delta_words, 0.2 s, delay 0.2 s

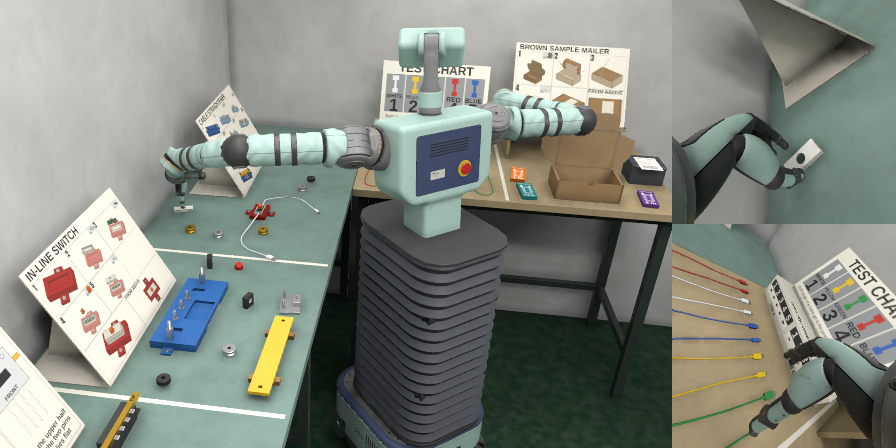R 529 835 2247, 0 100 0, -52 0 85, 81, tips 13 -10 103, 18 89 104, 3 90 105. L -466 932 1896, 0 100 0, 26 0 -97, 20, tips 12 -17 104, 13 -62 105, 5 -37 62. Base. Camera 970, 1 47 88, 100 -3 0

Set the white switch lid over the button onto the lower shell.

R right 0 L down 16 away 4 open 1t500500500i500500500m500500500 B500500500
